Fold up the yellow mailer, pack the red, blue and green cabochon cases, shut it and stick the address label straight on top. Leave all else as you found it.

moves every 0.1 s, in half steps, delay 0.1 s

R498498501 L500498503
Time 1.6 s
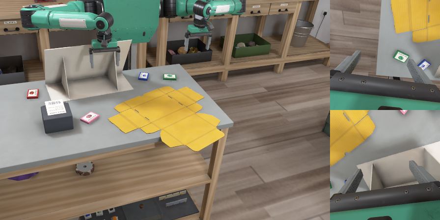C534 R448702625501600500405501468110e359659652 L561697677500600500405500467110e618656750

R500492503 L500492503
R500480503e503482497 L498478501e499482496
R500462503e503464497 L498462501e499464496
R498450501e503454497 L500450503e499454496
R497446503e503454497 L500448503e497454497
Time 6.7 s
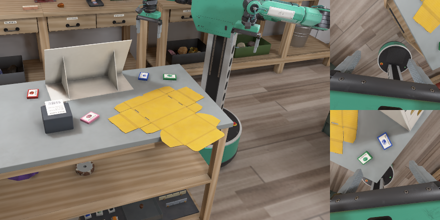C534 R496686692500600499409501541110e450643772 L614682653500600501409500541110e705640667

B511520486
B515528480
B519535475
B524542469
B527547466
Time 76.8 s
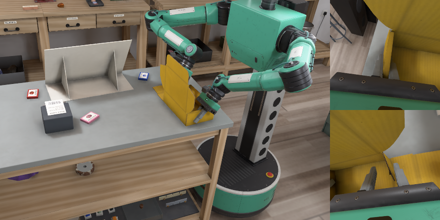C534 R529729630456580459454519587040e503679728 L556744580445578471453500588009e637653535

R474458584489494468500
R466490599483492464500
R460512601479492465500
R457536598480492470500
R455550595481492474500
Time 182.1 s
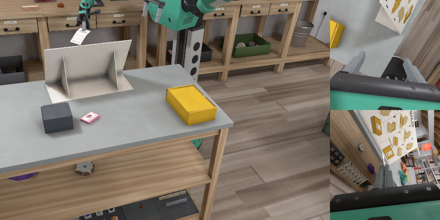C534 R401709753515525404485405473000e401675896 L499665691480597483434499575090e598612671

B449537476
B454533479
B458530481
B464526484
B471520487
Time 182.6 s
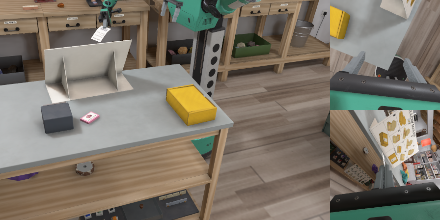C534 R431710769506525403483405474000e447675911 L523665698479597485441499581090e621612669

B478514490
B487509494
hold
B499504499
B499509499
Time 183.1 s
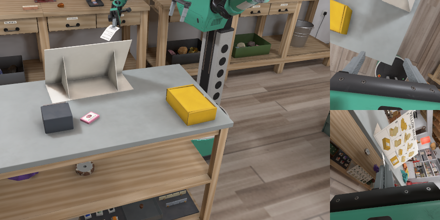C534 R440709773503525403482405475000e456675914 L530665699478597486443499582090e626612668

B498517498
B497523497
B496529495
B496535495
B495541494
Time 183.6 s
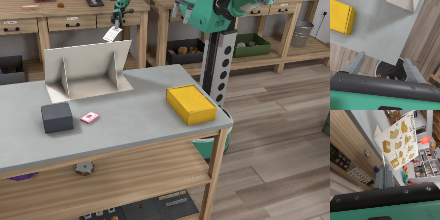C534 R446709767502525403482405475000e464675909 L535665693478597486444499583090e631612661

B494547493
B493551493
B493556492
B492561491
B492564491
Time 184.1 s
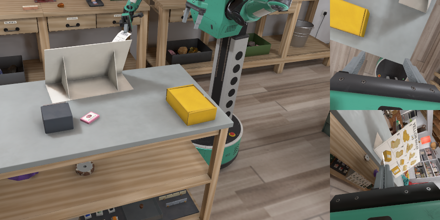C534 R461710752500525403481405475000e484675892 L549665675478597486446499584090e644612640

B492567491
B491570490
B491571489
B491573489
B491574489
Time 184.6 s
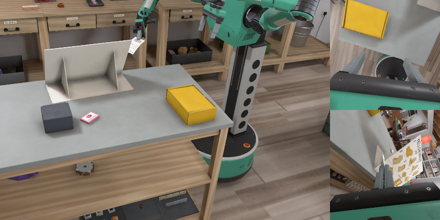C534 R483710729496525403480405476000e511675869 L568665649477597487449499586090e662612611

B491573490
B491573490
B491572490
B491571489
B491569490
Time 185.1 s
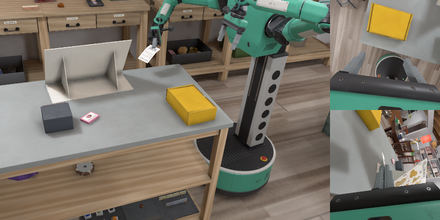C534 R506710703493525404479405477000e539675842 L588665620477597488452499588090e680612579

B491566491
B492562491
B493558491
B493554492
B494549493
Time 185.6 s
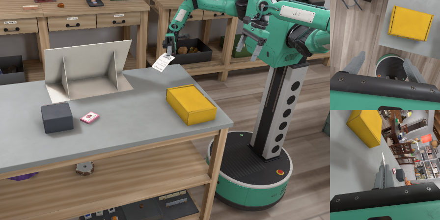C534 R526710680489525404479405477000e563675818 L605665594476597489456499590090e695612549

B494544494
B495539494
B496534495
B497527496
B497521497
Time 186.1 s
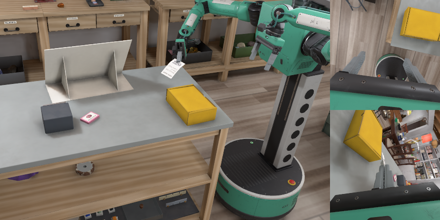C534 R538709664487525404478405478000e579675801 L615665576476597490458499591090e704612530

B498514498
B499507499
hold
hold
hold
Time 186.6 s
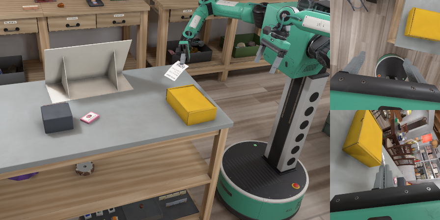C534 R541710660486525404478405478000e583675796 L618665571476597490458499591090e707612524

hold
hold
hold
hold
hold
